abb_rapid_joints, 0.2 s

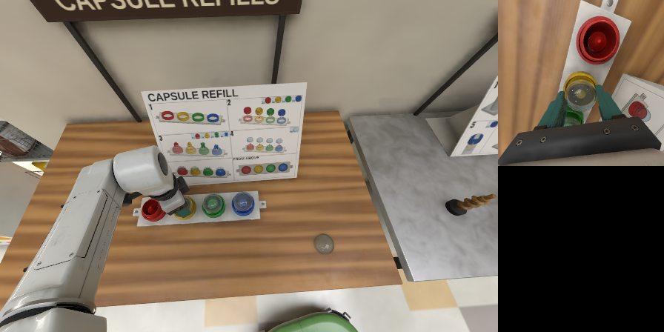R joints -82 76 109 77 -79 -69 74, 720 324 56, 0 0 -100, 96 29 0, 55. Torso joints 547. Base. Head -15 62. Camera 503 178 609, 45 -12 -88, -26 -97 0
MoveAbsJ [-81.9,75.5,108.6,76.7,-79.5,-69.1,73.9], vmax, fine, tool0;
g_MoveTo 54.7;
Set_torso [546.9];
Set_base [0.0,0.0,0.0];
Set_head [-15.0,61.9];

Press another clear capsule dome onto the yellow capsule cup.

MoveAbsJ [-81.9,75.4,108.7,76.6,-79.2,-69.0,73.9], vmax, fine, tool0;
g_MoveTo 43.6;
Set_torso [545.8];
Set_head [-15.0,61.8];
